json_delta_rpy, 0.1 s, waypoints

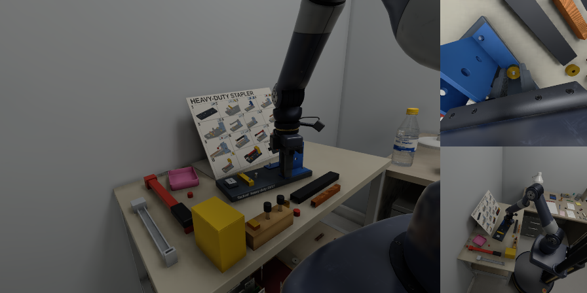R 491 -96 40, 0 -1 -100, -96 28 0, 23. Camera 23 268 318, 90 -31 -31, -35 -93 -8

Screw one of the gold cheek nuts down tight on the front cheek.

{"arm": {"position": {"x": 0.7, "y": 0.6, "z": 0.7}, "rotation": {"roll": 0.5, "pitch": -0.2, "yaw": 21.9}, "grip": 0.28}}
